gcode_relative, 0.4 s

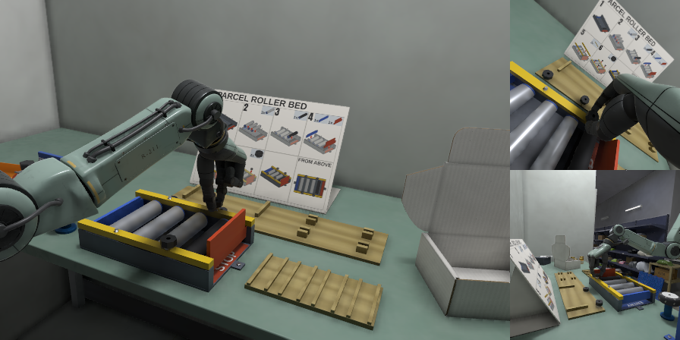R 675 -67 907, 0 0 -100, 99 15 0, 11, tips 20 35 148, 21 77 150, 8 54 75, -13 52 67. Camera 15 -529 1283, 81 46 -35, 51 -86 6

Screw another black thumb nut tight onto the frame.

G91 G1 X0.0 Y0.0 Z-3.0 A0.0 B0.0 C-5.6 S0.0
